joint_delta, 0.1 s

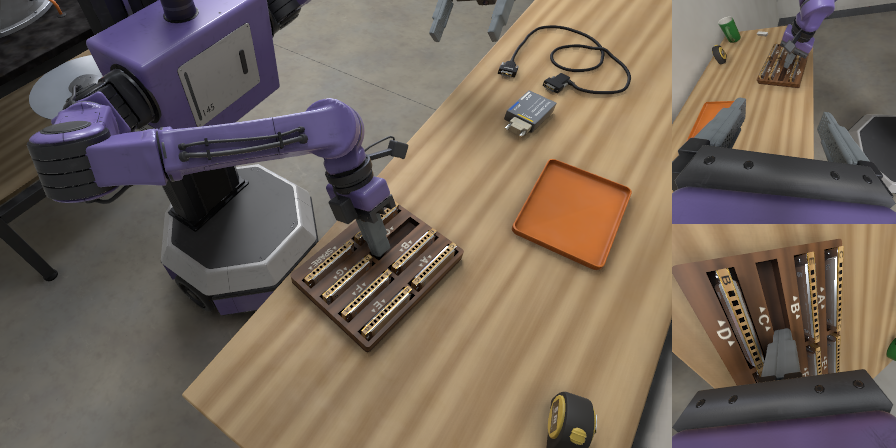R joints 122 33 66 92 65 86 -47, 617 -149 29, 47 -8 -88, 87 -16 48, 0. L joints 132 54 67 80 3 -82 126, 561 186 218, 18 -84 -51, -95 -1 -31, 94. Torso joints 431. Camera 817 -511 638, -37 47 -80, 81 59 -3

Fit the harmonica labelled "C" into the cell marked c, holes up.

R515536500557501500496501 L501500500500500500501500
